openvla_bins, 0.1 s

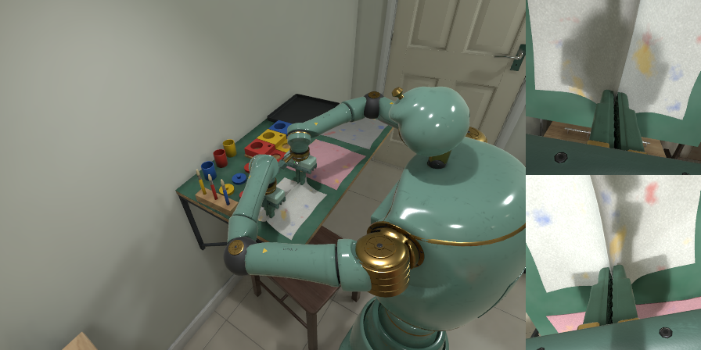R 146 23 1161, 12 75 65, -79 -33 52, 2. L 26 133 1052, 11 75 65, 79 33 -52, 2. Base. Camera 1782, -12 -75 -65

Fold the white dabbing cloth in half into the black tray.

127 122 124 128 128 128 1 127 123 123 128 128 128 2 128 128 128
